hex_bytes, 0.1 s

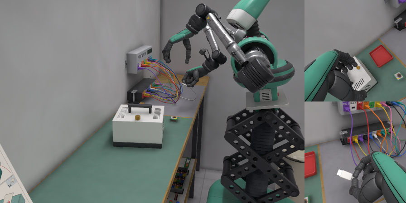R 178 415 1547, -43 83 -36, -59 5 81, 0, tips 17 37 107, 20 52 108, 7 44 64, -10 43 57, -22 42 51. L 110 231 1303, 0 100 0, 96 0 -27, 61, tips 15 -9 125, 21 -85 126, 4 -85 125, -12 -86 122, -27 -87 110. Base. Camera 538, 0 30 95, 100 -1 0

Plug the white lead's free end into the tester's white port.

8078917887688328A7FFF80080080080080080080080080C8008008008008008008008008008008008005E0800800800800800800800800800800800800800800800800800800
